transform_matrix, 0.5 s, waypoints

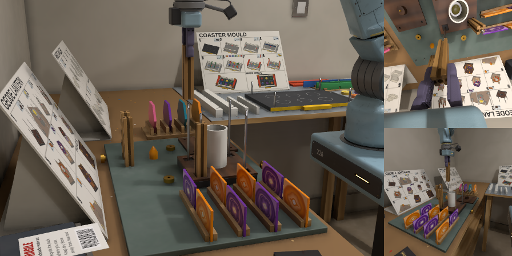R 561 -20 297, 0 0 -100, 0 100 0, 21. Base. Camera 806 905 406, -25 -92 -29, -97 26 0
matrix: -1.000 -0.002 0.001 0.561 -0.002 1.000 0.003 -0.020 -0.001 0.003 -1.000 0.297; gripper: 0.021
base: 0.000 0.000 0.000

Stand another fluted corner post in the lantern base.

matrix: -1.000 -0.001 0.002 0.560 -0.001 1.000 0.002 -0.020 -0.002 0.002 -1.000 0.196; gripper: 0.000
